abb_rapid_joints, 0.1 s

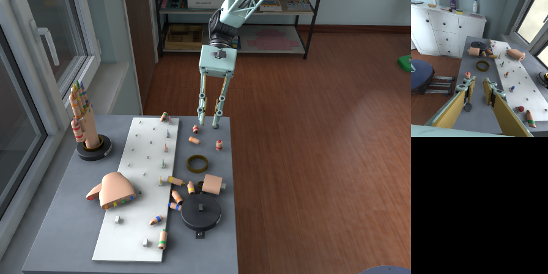R joints 46 81 62 -140 -77 25, 743 -444 853, 14 76 -63, 99 -12 7, 29. Torso joints 329. Base. Camera 741 404 1544, 1 -74 -67, -100 -2 1
MoveAbsJ [46.5,81.2,61.6,-140.1,-77.1,25.1], vmax, fine, tool0;
g_MoveTo 28.9;
Set_torso [329.1];
Set_base [0.0,0.0,0.0];

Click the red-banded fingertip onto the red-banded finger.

MoveAbsJ [44.1,83.2,52.1,-146.9,-81.3,26.9], vmax, fine, tool0;
Set_base [-0.1,0.0,0.0];
